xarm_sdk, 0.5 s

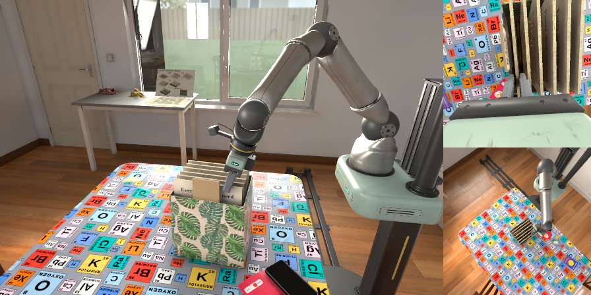R 537 316 283, 27 -3 -96, -10 -100 0, 13. Base. Camera 462 963 691, 13 -90 -40, -99 -15 0
arm.set_servo_cartesian([537.2, 315.8, 283.0, 179.9, -15.9, -5.7])
arm.set_gripper_position(98)
base.move(0.0, 0.0, 0.0)

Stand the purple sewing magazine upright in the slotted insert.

arm.set_servo_cartesian([484.7, 288.8, 350.5, 179.9, -16.0, -5.7])
arm.set_gripper_position(353)
